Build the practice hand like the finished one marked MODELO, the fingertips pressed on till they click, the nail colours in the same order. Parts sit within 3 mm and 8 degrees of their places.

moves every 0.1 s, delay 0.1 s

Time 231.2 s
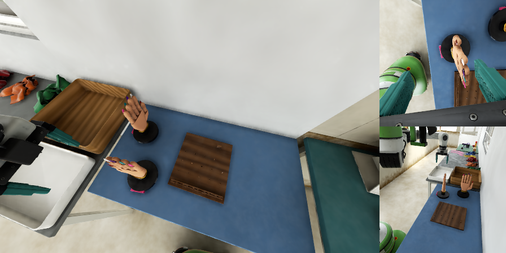C559 R428575269500600501515499599094e454515192 E510559

R504499519497500488460e499504531
R505514523497501485460
R504532521498501486500
R503547515499500489460
R502554508499500493460
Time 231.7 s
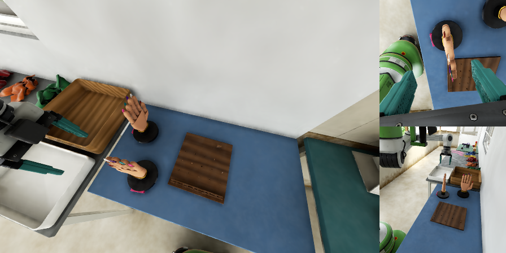C559 R429579278520598497516500599081e453521206 E510559

R502554505499500497460e502530513
R501548502500500499460e502523508
R500539501500500500466
R499528500
R500519500
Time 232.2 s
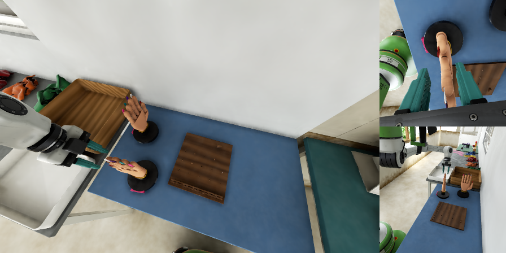C559 R430607281527596495516501599032e455538213 E510559

R500509500
hold
hold
hold
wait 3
R500507500
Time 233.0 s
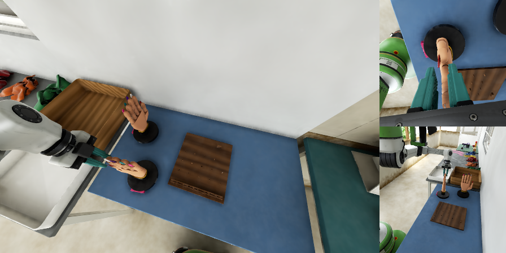C559 R430610281527596495516500599020e455540213 E510559

R501514500501501500500
R502515501
R501509502
R500504503
R501502504
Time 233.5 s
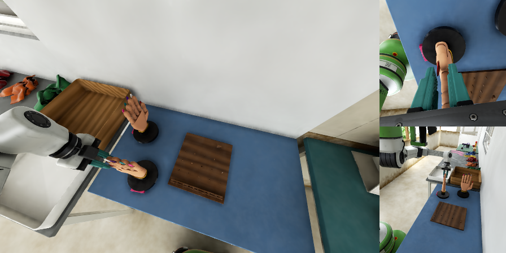C559 R430615281527596496517500599020e455543214 E510559

hold
R500499501
R500496499
R500492498
R500488498
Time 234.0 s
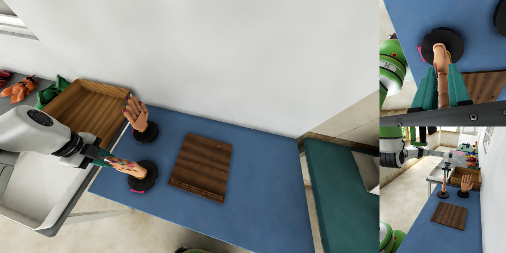C559 R430615283527596496517500599020e456543215 E510559

R499487499
R500491500
hold
hold
hold
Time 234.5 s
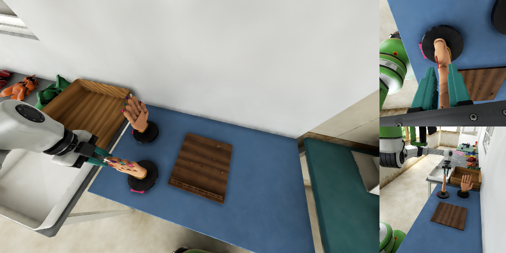C559 R430611282527596496517500599020e455541214 E510559

R500489500e498491501
R501477500
R502463499500500501500
R505455498500500503500
R511451497501500506500e495468481
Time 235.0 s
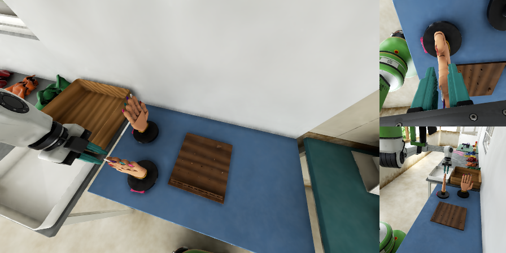C559 R431597282525597496517500599020e454533211 E510559

R517455495501499509500e497465476
R523467494502499513500e499468472
R526482493503500515500
R522500494502500512500
R515512497501500507500
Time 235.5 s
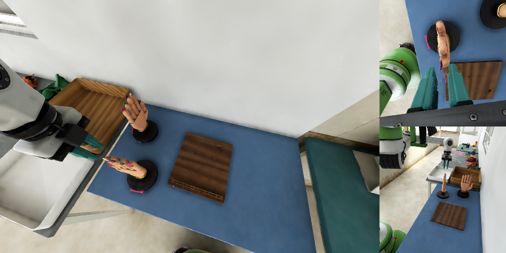C559 R441582279505600499516500599020e453518200 E510559

R507518499500500503500
R502515499
R500509499
hold
hold
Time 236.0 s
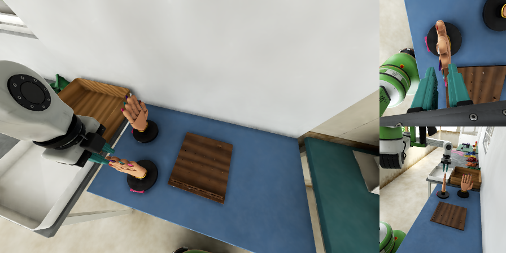C559 R444589279500600500516500599020e453520197 E510559

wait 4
R500507500501500500500
R500514501
R501514501
R501509503
R501504504
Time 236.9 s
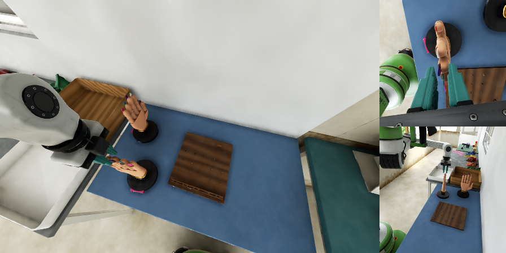C559 R444593279500600500516500599020e453523197 E510559

R500501504
hold
hold
R501496499
R501492499
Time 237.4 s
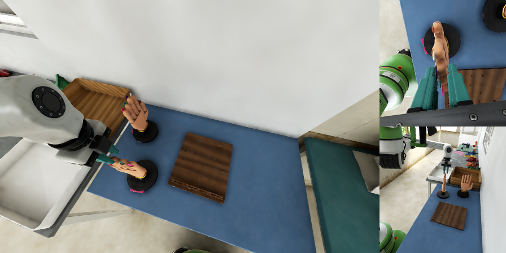C559 R444594280500600500516500599020e453524199 E510559

R500488499
R500487499
R500491499
hold
hold
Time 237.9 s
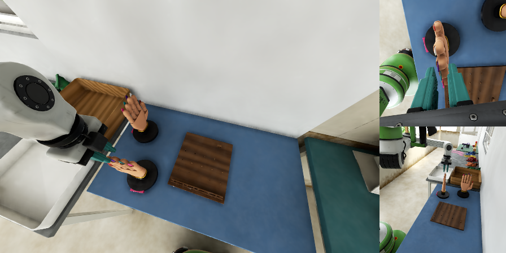C559 R444589280500600500516500599020e453522198 E510559

hold
R498489499e501489498
R494479496500500501540e501486498
R483472489500500501540e502484490
R473473482500499500540
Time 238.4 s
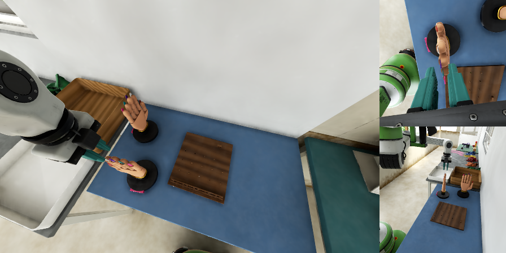C559 R442583279500600500516500599020e453518197 E510559

R469477479500499500540
R472483482500499500540
R479490487500500500540
R486494491500500500540
R493497495499500500540
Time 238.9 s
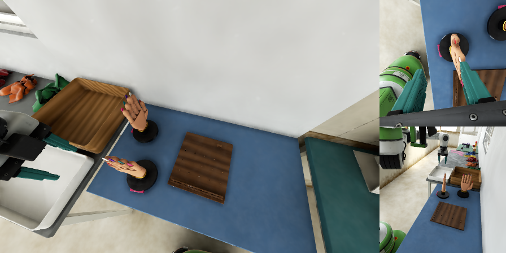C559 R428573270500600501515499599062e454514191 E510559

R497498498499500500532
hold
hold
hold
hold
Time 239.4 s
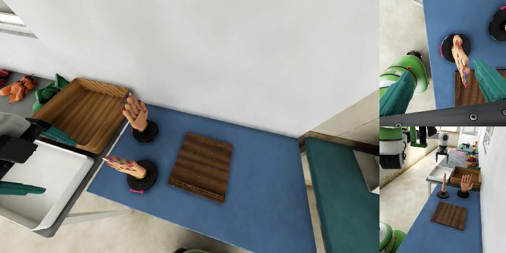C559 R427573269500600500515500599094e454513191 E510559

hold
hold
hold
hold
hold
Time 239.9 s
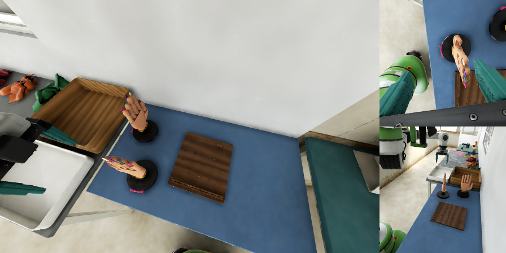C559 R427573269500600500515500599094e454513191 E510559

hold
hold
hold
hold
hold
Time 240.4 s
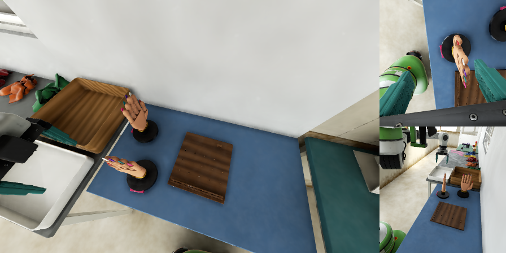C559 R427573269500600500515500599094e454513191 E510559

done
